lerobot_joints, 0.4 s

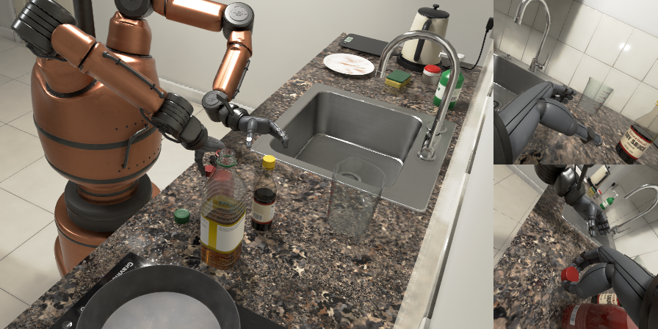R joints 37 50 33 93 -15 31 -71, 531 -192 72, 0 -1 -100, 46 89 -1, 21, tips 12 22 104, 19 56 105, 5 56 105, -8 34 49. L joints 24 84 40 102 -19 -69 20, 612 -45 102, 63 -76 -17, -78 -62 -13, 81, tips 13 8 104, 18 -87 105, 3 -87 106, -10 -88 102. Torso joints 216. Camera 1019 -1023 780, -35 74 -58, 88 47 7
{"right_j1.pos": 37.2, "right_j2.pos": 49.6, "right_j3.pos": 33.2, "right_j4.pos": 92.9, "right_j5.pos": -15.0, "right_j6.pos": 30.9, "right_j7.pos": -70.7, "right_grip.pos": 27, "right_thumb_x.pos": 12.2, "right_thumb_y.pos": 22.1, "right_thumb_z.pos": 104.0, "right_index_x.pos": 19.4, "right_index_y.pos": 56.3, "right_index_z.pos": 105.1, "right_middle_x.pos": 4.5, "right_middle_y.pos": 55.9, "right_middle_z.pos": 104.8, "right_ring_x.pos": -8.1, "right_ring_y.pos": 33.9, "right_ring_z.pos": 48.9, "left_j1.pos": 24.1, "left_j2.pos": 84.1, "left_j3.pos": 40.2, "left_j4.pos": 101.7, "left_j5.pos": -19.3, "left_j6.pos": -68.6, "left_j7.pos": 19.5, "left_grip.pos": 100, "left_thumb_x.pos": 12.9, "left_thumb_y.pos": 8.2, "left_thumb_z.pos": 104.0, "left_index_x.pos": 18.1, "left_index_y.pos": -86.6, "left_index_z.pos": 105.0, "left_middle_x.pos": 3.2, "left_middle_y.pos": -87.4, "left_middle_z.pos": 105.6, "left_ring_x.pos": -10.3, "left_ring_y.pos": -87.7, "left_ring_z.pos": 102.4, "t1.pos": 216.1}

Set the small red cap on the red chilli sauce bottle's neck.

{"right_j1.pos": 36.0, "right_j2.pos": 44.8, "right_j3.pos": 39.1, "right_j4.pos": 82.2, "right_j5.pos": -12.9, "right_j6.pos": 51.5, "right_j7.pos": -75.2, "right_grip.pos": 9, "right_thumb_x.pos": 14.2, "right_thumb_y.pos": 47.2, "right_thumb_z.pos": 94.9, "right_index_x.pos": 17.8, "right_index_y.pos": 42.8, "right_index_z.pos": 100.8, "right_middle_x.pos": 4.6, "right_middle_y.pos": 43.4, "right_middle_z.pos": 99.6, "right_ring_x.pos": -8.1, "right_ring_y.pos": 35.4, "right_ring_z.pos": 46.9, "left_j1.pos": 21.6, "left_j2.pos": 85.7, "left_j3.pos": 40.6, "left_j4.pos": 102.0, "left_j5.pos": -17.8, "left_j6.pos": -71.4, "left_j7.pos": 18.0, "left_grip.pos": 100, "left_thumb_x.pos": 12.9, "left_thumb_y.pos": 8.4, "left_thumb_z.pos": 104.2, "left_index_x.pos": 18.0, "left_index_y.pos": -86.7, "left_index_z.pos": 105.7, "left_middle_x.pos": 3.3, "left_middle_y.pos": -87.6, "left_middle_z.pos": 105.5, "left_ring_x.pos": -10.2, "left_ring_y.pos": -87.1, "left_ring_z.pos": 102.4, "t1.pos": 216.1}
